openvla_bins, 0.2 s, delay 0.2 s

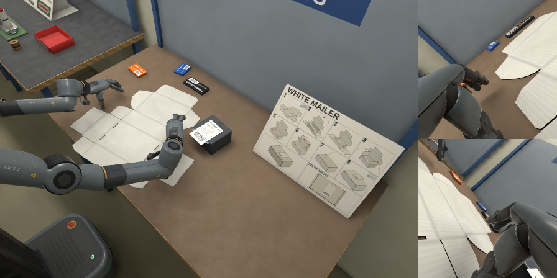R -130 -24 1185, 14 14 98, -12 -98 15, 96, tips 16 -12 122, 29 106 123, 6 107 125, -18 107 121. L -452 -191 1339, 19 43 88, -63 74 -23, 96, tips 17 12 122, 29 -106 123, 6 -107 125, -18 -107 121. Base. Camera 1811, 0 -63 -78

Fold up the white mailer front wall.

106 134 124 128 132 132 255 128 128 128 128 128 128 128 128 128 128 128 128 113 128 128 127 133 134 255 128 129 128 128 128 128 128 128 128 128 128 128 128 128 128
